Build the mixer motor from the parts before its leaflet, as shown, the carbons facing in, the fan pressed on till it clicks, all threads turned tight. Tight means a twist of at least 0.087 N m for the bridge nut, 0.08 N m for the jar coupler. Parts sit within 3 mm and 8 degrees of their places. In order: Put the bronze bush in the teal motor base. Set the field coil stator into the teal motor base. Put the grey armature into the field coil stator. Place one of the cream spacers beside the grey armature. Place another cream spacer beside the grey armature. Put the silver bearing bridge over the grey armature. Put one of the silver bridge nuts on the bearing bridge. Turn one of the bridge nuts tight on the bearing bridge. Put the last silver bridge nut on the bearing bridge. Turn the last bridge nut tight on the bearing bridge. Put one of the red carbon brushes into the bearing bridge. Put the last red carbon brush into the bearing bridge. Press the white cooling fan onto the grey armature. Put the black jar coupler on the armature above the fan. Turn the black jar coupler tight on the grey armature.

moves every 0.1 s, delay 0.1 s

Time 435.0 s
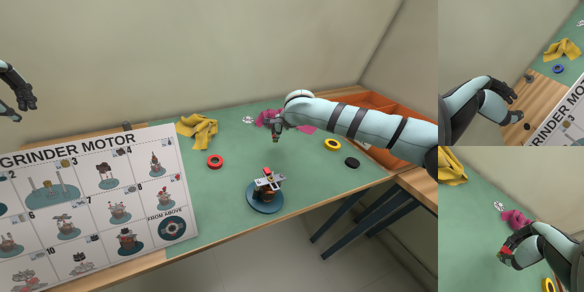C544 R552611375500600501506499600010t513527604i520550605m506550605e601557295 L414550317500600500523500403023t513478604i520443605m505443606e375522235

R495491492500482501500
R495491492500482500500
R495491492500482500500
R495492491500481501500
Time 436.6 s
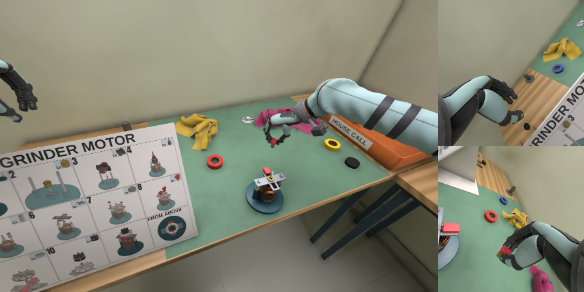C544 R544598353498600501413498550010t513527604i520550605m506550605e611556286 L414550317500600500523500403023t513478604i520443605m505443606e375522235

R497492472499482500500
R497492472499482500500
R496491472499481500500e503496497
R496492472499481500500
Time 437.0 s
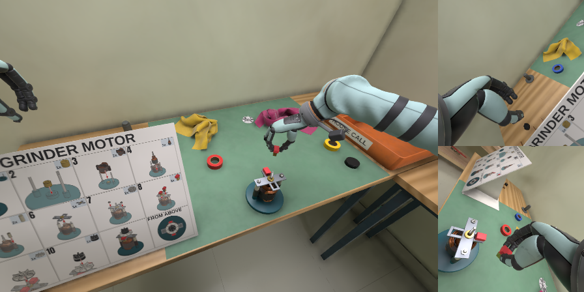C544 R542595340498600501402498521010t513527604i520550605m506550605e615555283 L414550317500600500523500403023t513478604i520443605m505443606e375522235

R496492472499482500500
R497492472499482500500
R497491471499482500500
R497497473500483500500
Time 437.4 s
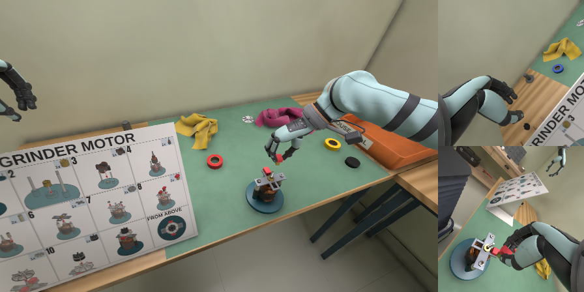C544 R540591329498600500400498496010t513527604i520550605m506550605e616554281 L414550317500600500523500403023t513478604i520443605m505443606e376522235

R497507476500484500500
R498514483499489500500
R499518492499495500500
R500515498
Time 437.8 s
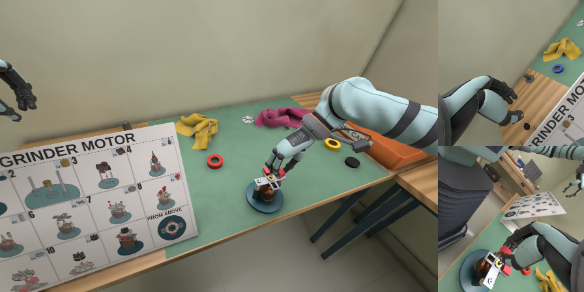C544 R539594319498600500404498473010t513527604i520550605m506550605e617556281 L414550317500600500523500403023t513478604i520443605m505443606e376522235

R500506499
hold
hold
R500499498502500498500t501511497i499495499m499493497
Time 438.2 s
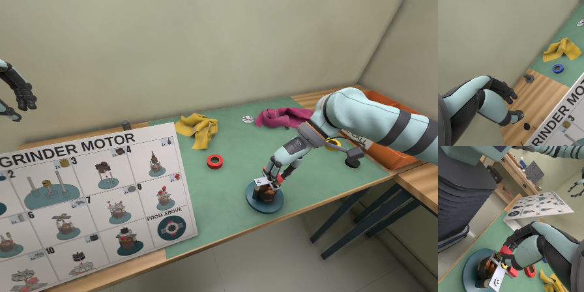C544 R539598319498600499404498472010t513527604i520550605m506550605e617558281 L414550317500600500523500403023t513478604i520443605m505443606e375522235

R500500498505500497500
R499501497508500496500
R498501496510501495500
R499501495511501494500
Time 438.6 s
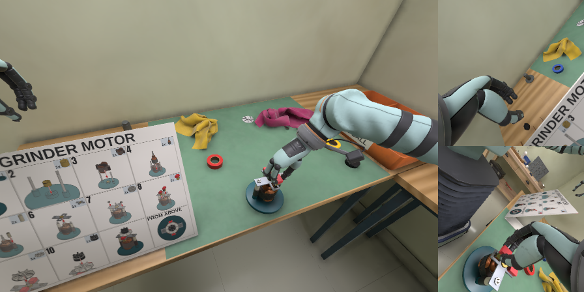C544 R539599318503600508404505473010t513527604i520550605m505550605e617557280 L414550317500600500523500403023t513478604i520443605m505443606e375522235

R499501496511500494500
R499501497508500496500
R499500497505500497500
R500501498503500498500
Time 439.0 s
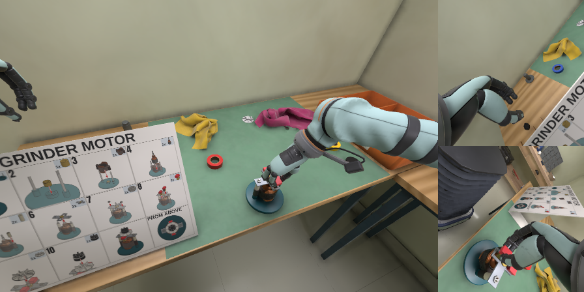C544 R539600318510597522405516475010t513527604i520550605m505550605e618555279 L414550317500600500523500403023t513478604i520443605m505443606e376522235

R500502499
R500502499
hold
R500500498
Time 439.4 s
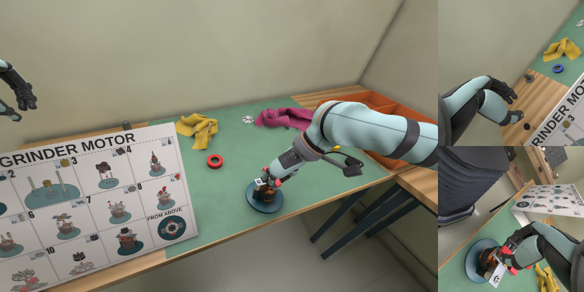C544 R538601318512596524405518475010t513527604i520550605m505550605e618556279 L414550317500600500523500403023t513478604i520443605m505443606e376522235

R499499497
R499499497
R500499497499500501500
R501499500495500503500
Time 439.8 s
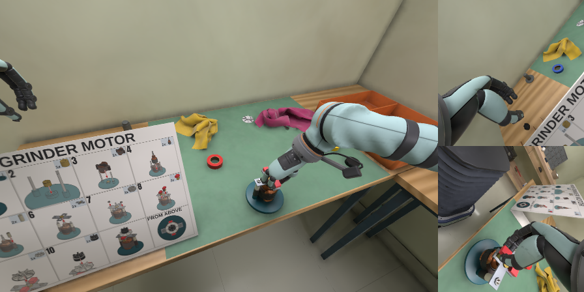C544 R538602317512596524405518475010t513527604i520550605m505550605e618556279 L414550317500600500523500403023t513478604i520443605m505443606e376522235

R502499503491500505500
R503499503489500506500
R503499503490500506500
R502500503492500506500
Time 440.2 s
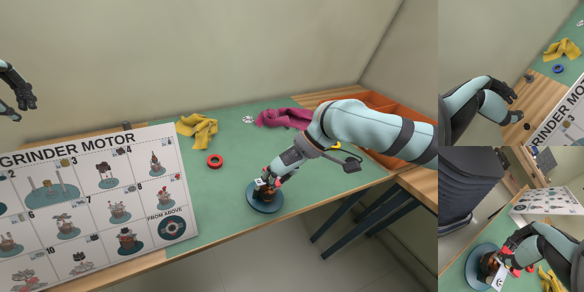C544 R539602318505599512404508473010t513527604i520550605m505550605e618557280 L414550317500600500523500403023t513478604i520443605m505443606e376522235

R502501502493500505500
R502501501
R501501500499501500500
R500501499
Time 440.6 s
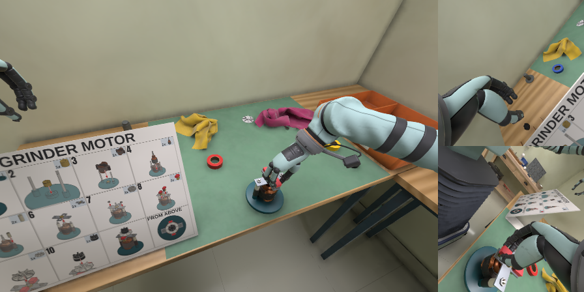C544 R539603319498600502404499473010t513527604i520550605m505550605e617560280 L414550317500600500523500403023t513478604i520443605m505443606e376522235

R501500499500500500500
R501499499
Rt500511496m500495497
hold
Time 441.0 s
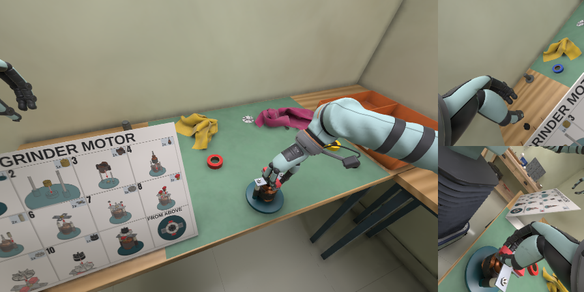C544 R539603319498600501404499474010t513527604i520550605m505550605e617560280 L414550317500600500523500403023t513478604i520443605m505443606e376522235

R500500499501500499500
R499502499502500498500
R500504499
R500504499
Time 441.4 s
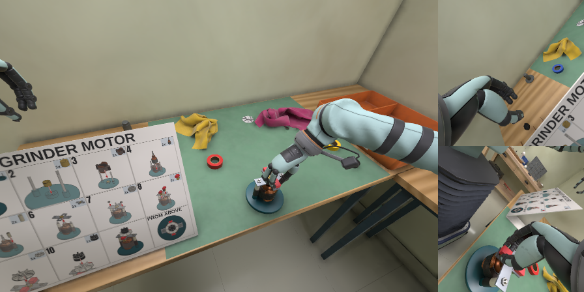C544 R539604319500600503404501473010t512527604i520550605m505550604e617560280 L414550317500600500523500403023t513478604i520443605m505443606e376522235

R500502499
hold
hold
Rt500508498i500496498m500495498
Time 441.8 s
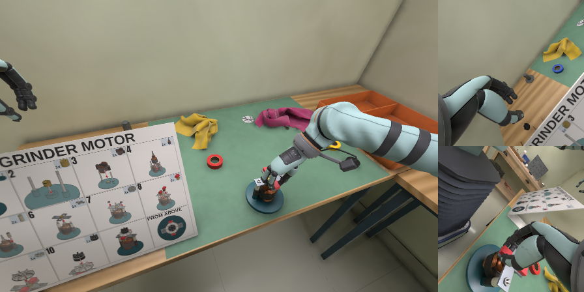C544 R539605319500600503404501473010t512527604i520550605m505550604e617561280 L414550317500600500523500403023t513478604i520443605m505443606e375522235

Rt500503499i500499499m500498499
Rt500499500i500501500m500501500
Rt500499500i500502501m500502500
Rt500498500i500502500m500502500
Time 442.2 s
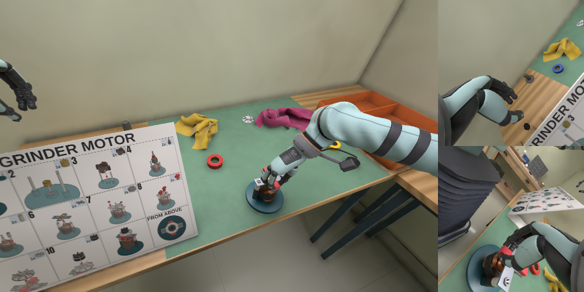C544 R539605319500600503404501473013t512525604i520551605m505551605e617561280 L414550317500600500523500403023t513478604i520443605m505443606e376522235

Rt500498500i500503500m500502500
Rt500497500i500504500m500503500
Ri500505500m500504500
hold
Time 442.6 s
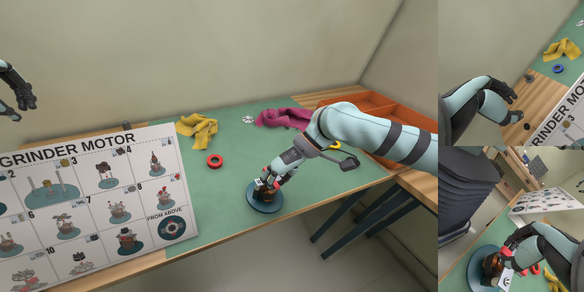C544 R539605319500600503404501473019t512523604i520555605m506554605e617561280 L414550317500600500523500403023t513478604i520443605m505443606e376522235

hold
Rt501499501m500501501
hold
Rm500501500
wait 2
R500488499
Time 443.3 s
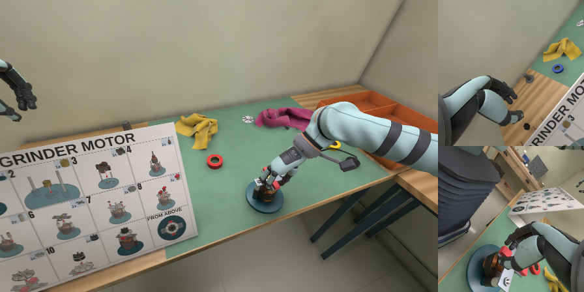C544 R539605319500600503404501473023t513521605i520557605m506558605e617561280 L414550317500600500523500403023t513478604i520443605m505443606e376522235

R500477499
R500469500500503500500e499482501
R499467501500507500500
R497475503500512500500
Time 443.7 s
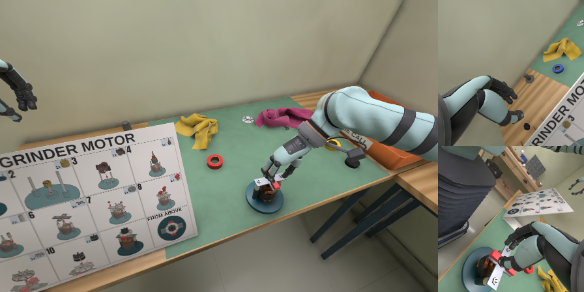C544 R539595319500600503403501477024t513521605i520557605m506558605e617556280 L414550317500600500523500403023t513478604i520443605m505443606e375522235

R496487506500516500500
R497493507500518500500
R497495507500518501500
R497496506500518501500
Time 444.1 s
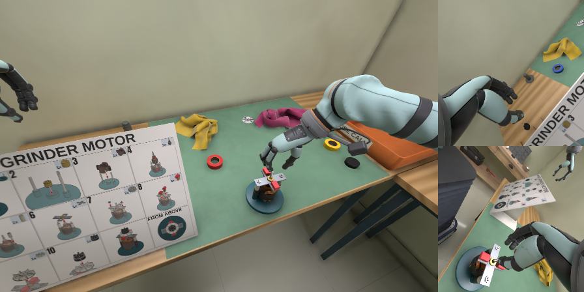C544 R537590323501600502400501505024t513521605i520557605m506558605e618551279 L414551317500600500523500403023t513478604i520443605m505443606e375522235

R497497506500518500500
R496497506500518500500
R496497506500518500500
R496496506500518500500
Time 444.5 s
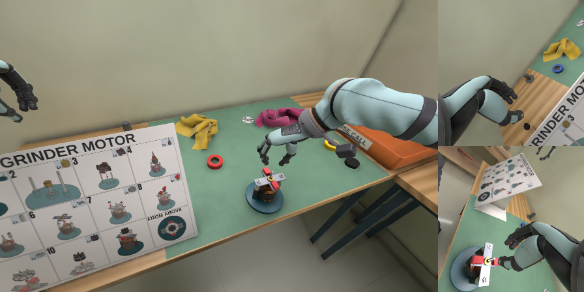C544 R536590326502600502404501529024t513521605i520557605m506558605e618549279 L414550317500600500523500403023t513478604i520443605m505443606e375522235

R496496506501518501500
R497497506501518501500
R497496506500518500500
R496496506500518500500
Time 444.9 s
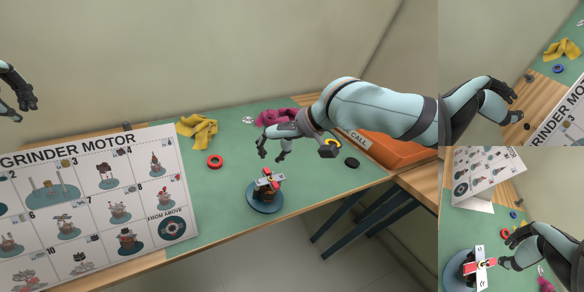C544 R534589329502600501416501555024t513521605i520557605m506558605e617547280 L414551317500600500523500403023t513478604i520443605m505443606e375522235

R496497506500518500500
R497497506500517500500
R497496505501516501500
R497497504501513500500
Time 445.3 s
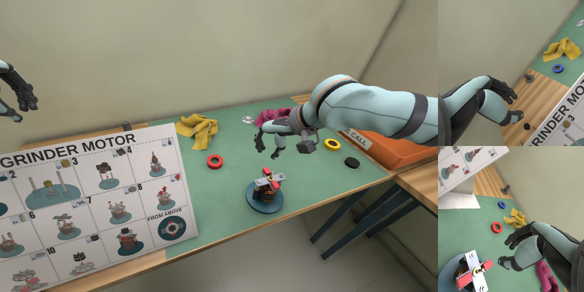C544 R532588332501600501436500577024t513521605i520557605m506558605e614545283 L414551317500600500523500403023t513478604i520443605m505443606e376522235

R499498503500508500500
R500498501500504500500
hold
hold
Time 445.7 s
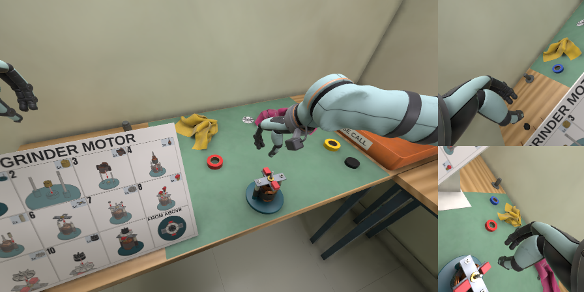C544 R532587333502600500443501582024t513521605i520557605m506558605e613545284 L414551317500600500523500403023t513478604i520443605m505443606e376522235

B501499501
B505493509
B514482523
B524471537
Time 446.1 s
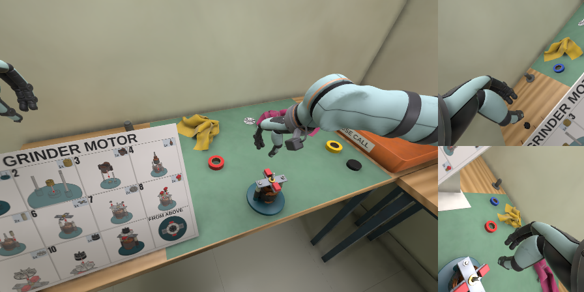C543 R532587334502600501443500582024t513521605i520557605m506558605e615545286 L414551318501600501523501403023t513478604i520443605m505443606e377522237

B530463546
B533459551
B533460551
B528465545
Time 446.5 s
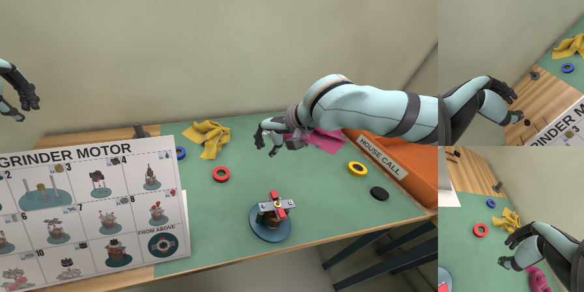C544 R532588334501600500443501582024t513521605i520557605m506558605e611545279 L414550317500600500523500403023t513478604i520443605m505443606e373522236

B521474533
B511487517
hold
hold
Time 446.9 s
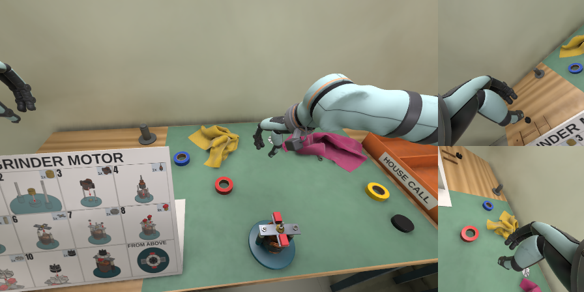C544 R531588332501600500443501582024t513521605i520557605m506558605e611544282 L413550316500600500523500403023t513478604i520443605m505443606e374522232

hold
hold
hold
hold
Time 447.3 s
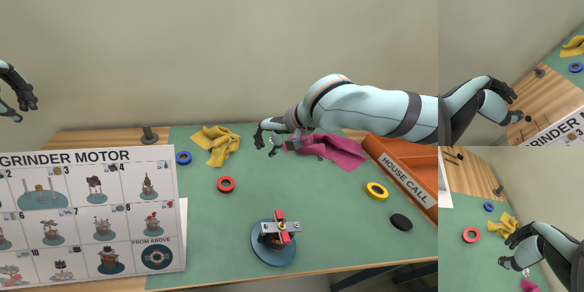C544 R532587334502600501443501582024t513521605i520557605m506558605e613545284 L414551317500600500523500403023t513478604i520443605m505443606e376522235

hold
hold
Ri500501500
Rt500496500i500506501m499496498
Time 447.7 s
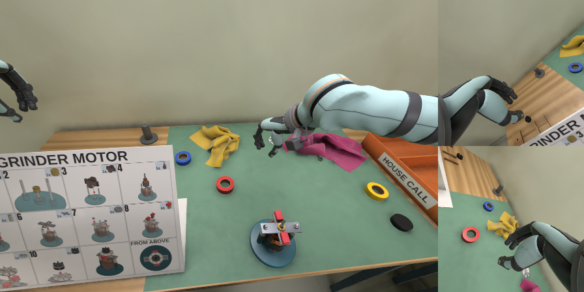C544 R532587333502600501443500582024t513521605i520557605m506558605e613545284 L414550317500600500523500403023t513478604i520443605m505443606e376522235

Rt500486501i498516502m499486488 L501499500
Rt500475500i497525500m499481473
Rt500473499i494524498m500484465
Rt500480498i495516497m501493472
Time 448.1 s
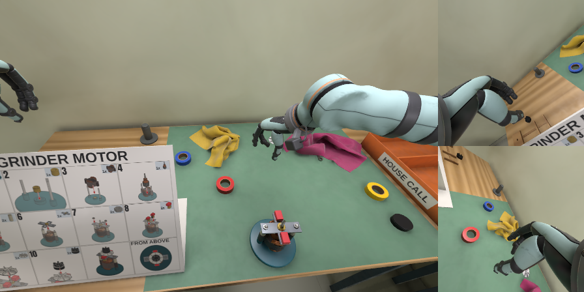C544 R532587333502600500443501582048t513499606i517582606m504538579e613545284 L414551317500600500523500403023t513478604i520443605m505443606e376522235

Ri496507498m501498487
Rm500499495
Rm500500497
R501500501500501500500t500507501i499497501
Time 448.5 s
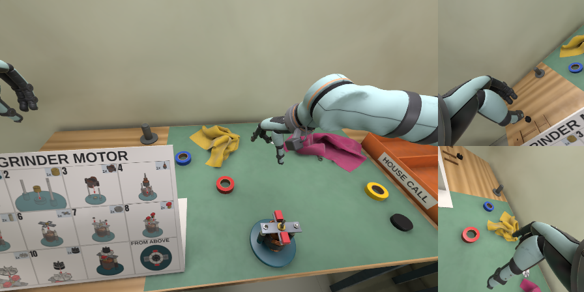C544 R532587333502600501443501582060t513490603i513589604m505536565e613545284 L414551317500600500523500403023t513478604i520443605m505443606e376522235

R503503510500504500500t500510498i499492500
R507505521500508500500t500513493i500488495
R510509533500513500500t500513487i500488490
R512513541501516500500t500511488i500489487
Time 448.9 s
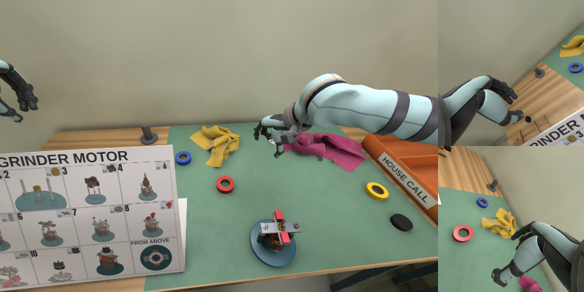C544 R534590343502600499453501588039t513504598i513575600m505537563e610547287 L414551317500600500523500403023t513478604i520443605m505443606e376522235

R514514545501518500500t500511492i500490491
R515514546501518501500t500510497i501490496
R515514543501518500500t500506499i501490499
R516514539502519500500t501503500i501495500
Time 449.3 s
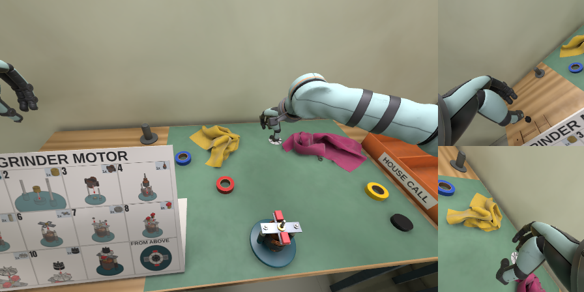C544 R540597361501600499475502597022t513515590i513564592m505537563e605551291 L414551317500600500523500403023t513478604i520443605m505443606e376522235

R516514535502519500500i501496500
R516515531501519500500i500498500
R516515527501519500500t500502500
R516514524502518500500t500501500
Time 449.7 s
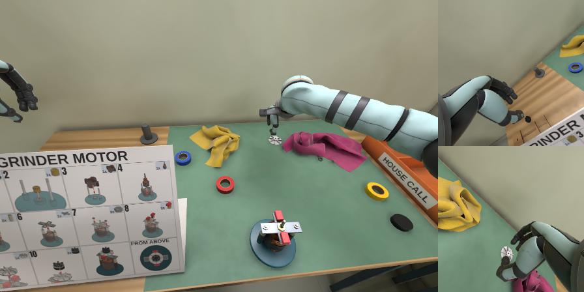C544 R546604376500600498504502600018t514517591i514558592m505537563e597555297 L414551317500600500523500403023t513478604i520443605m505443606e376522235

R517514521502518499500t500502499i501497499m500500499
R517515519501519499500t500502500i500500499m500500499
R517514517501519500500i500498499
R517514515502518500500i499501501m500500501
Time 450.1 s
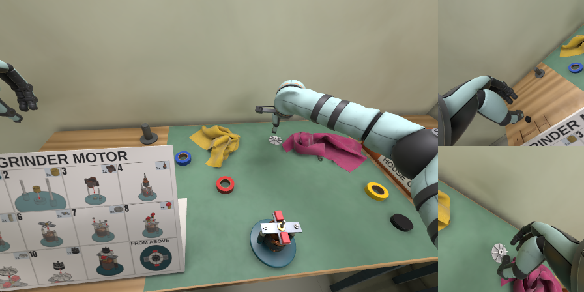C544 R555612387500600499535501594014t514520590i514557591m505537562e587560302 L414551317500600500523500403023t513478604i520443605m505443606e376522235

R516513513502517500500i500501501m500500501
R514511511501515500500
R511508508501512499500
R508506504501509499500
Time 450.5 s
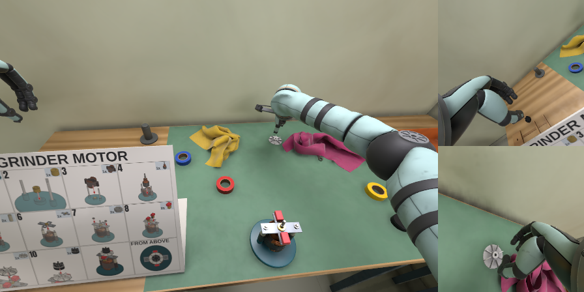C544 R560617392500600500555500584014t514520591i514558592m505537563e579563304 L414551317500600500523500403023t513478604i520443605m505443606e376522234

R504502501
hold
hold
hold
hold
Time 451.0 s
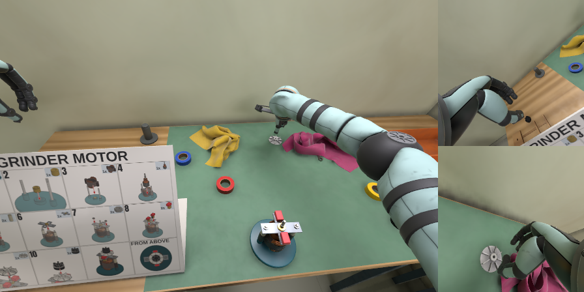C544 R561618393500600500558500582014t514520591i514558592m505537563e578564305 L414551317500600500523500403023t513478604i520443605m505443606e376522234

R501507498500502500500
R501517498500504500500
R501523498500504500500
R500524498500503500500
